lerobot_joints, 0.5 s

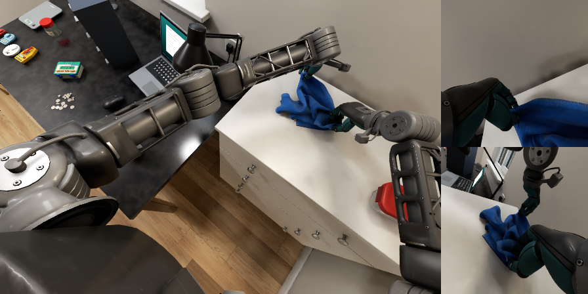R joints 67 16 -65 62 73 -58 -18, 676 -10 252, 1 3 -100, 57 82 3, 4, tips 16 40 122, 21 59 124, 4 60 124, -12 59 122. L joints 68 10 -52 44 26 -70 47, 777 181 255, -3 -1 -100, -94 -34 3, 4, tips 16 -41 121, 21 -59 124, 4 -60 124, -12 -59 122. Torso joints 499. Base. Head 47 69. Camera 198 41 807, 25 26 -93, 73 -69 0
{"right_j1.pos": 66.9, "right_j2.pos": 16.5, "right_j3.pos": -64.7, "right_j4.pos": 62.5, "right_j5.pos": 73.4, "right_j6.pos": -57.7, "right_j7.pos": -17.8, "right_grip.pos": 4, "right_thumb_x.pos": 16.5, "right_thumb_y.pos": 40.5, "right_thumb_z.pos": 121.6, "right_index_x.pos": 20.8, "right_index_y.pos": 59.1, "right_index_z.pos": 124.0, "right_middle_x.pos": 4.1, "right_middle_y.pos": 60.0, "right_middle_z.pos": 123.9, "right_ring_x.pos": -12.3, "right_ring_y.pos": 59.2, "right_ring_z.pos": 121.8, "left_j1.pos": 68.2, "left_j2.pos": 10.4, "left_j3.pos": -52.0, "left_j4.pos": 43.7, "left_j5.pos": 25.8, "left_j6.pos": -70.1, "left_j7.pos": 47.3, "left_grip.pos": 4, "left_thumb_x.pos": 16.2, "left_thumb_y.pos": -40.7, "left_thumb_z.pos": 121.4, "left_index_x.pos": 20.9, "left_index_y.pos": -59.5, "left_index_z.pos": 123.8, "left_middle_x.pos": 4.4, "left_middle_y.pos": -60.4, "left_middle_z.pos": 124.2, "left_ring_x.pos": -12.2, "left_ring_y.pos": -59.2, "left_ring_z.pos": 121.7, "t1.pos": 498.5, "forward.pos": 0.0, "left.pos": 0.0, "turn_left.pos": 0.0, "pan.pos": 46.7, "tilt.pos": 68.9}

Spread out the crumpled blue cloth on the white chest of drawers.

{"right_j1.pos": 67.1, "right_j2.pos": 16.4, "right_j3.pos": -64.6, "right_j4.pos": 62.5, "right_j5.pos": 73.5, "right_j6.pos": -58.1, "right_j7.pos": -17.7, "right_grip.pos": 0, "right_thumb_x.pos": 16.4, "right_thumb_y.pos": 47.5, "right_thumb_z.pos": 120.0, "right_index_x.pos": 20.2, "right_index_y.pos": 52.1, "right_index_z.pos": 122.7, "right_middle_x.pos": 4.1, "right_middle_y.pos": 56.9, "right_middle_z.pos": 123.6, "right_ring_x.pos": -12.3, "right_ring_y.pos": 54.2, "right_ring_z.pos": 122.0, "left_j1.pos": 68.5, "left_j2.pos": 10.4, "left_j3.pos": -51.8, "left_j4.pos": 43.8, "left_j5.pos": 25.9, "left_j6.pos": -70.6, "left_j7.pos": 47.1, "left_grip.pos": 0, "left_thumb_x.pos": 16.2, "left_thumb_y.pos": -47.0, "left_thumb_z.pos": 119.8, "left_index_x.pos": 21.1, "left_index_y.pos": -54.1, "left_index_z.pos": 123.1, "left_middle_x.pos": 4.3, "left_middle_y.pos": -56.0, "left_middle_z.pos": 123.5, "left_ring_x.pos": -12.2, "left_ring_y.pos": -55.7, "left_ring_z.pos": 121.7, "t1.pos": 498.6, "forward.pos": 0.0, "left.pos": 0.0, "turn_left.pos": 0.0, "pan.pos": 46.7, "tilt.pos": 68.8}
